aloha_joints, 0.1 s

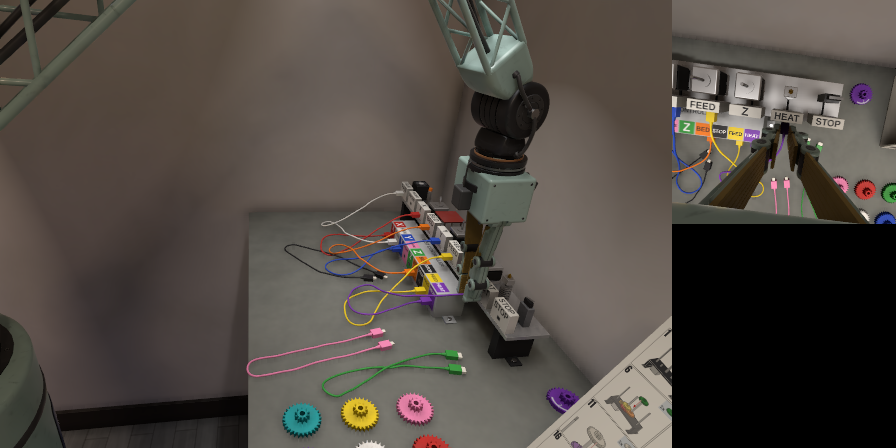R joints 32 42 99 -1 37 14, 715 -436 110, 3 -3 -100, -72 -70 0, 15. Torso joints 166. Base. Camera -18 -588 573, 75 48 -45, 56 -82 8
[0.564, 0.736, 1.729, -0.013, 0.638, 0.245, 0.08, 0.166, 0.000, 0.000, 0.000]

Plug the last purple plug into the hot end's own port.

[0.566, 0.742, 1.718, -0.015, 0.636, 0.245, 0.00, 0.166, 0.000, 0.000, 0.000]
